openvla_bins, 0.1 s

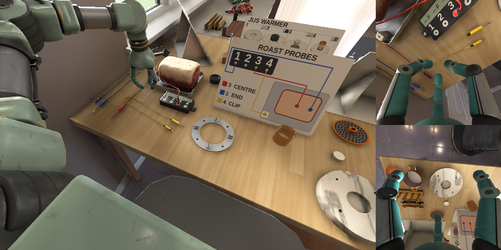R 521 167 240, 0 63 78, -64 -60 48, 142, tips 0 -82 147, 71 41 147, -71 41 147. L -162 -166 666, -1 62 78, 80 47 -37, 28, tips 0 22 147, 19 -11 147, -19 -11 147. Base. Head 25 51. Camera 1416, 0 -63 -78

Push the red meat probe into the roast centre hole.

128 128 128 128 128 128 255 128 128 128 128 128 128 128 128 128 110 132 132 128 125 124 50 128 128 128 128 128 128 128 128 128 128 128 128 128 128
